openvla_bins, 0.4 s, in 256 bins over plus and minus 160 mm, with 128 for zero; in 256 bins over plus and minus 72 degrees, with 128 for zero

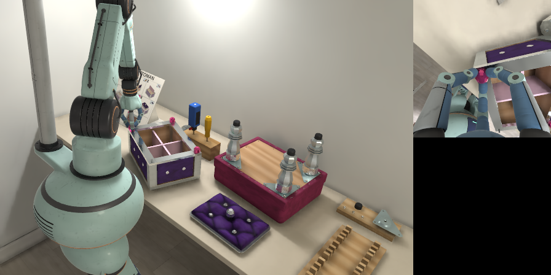R -327 -54 1529, -6 86 51, 95 21 -24, 19, tips 0 -18 146, 15 7 145, -15 11 146. Base. Camera 903, 6 -86 -51

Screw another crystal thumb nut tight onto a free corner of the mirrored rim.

128 126 128 128 127 128 12 127 115 134 143 130 135 119 144 136 128 128 128
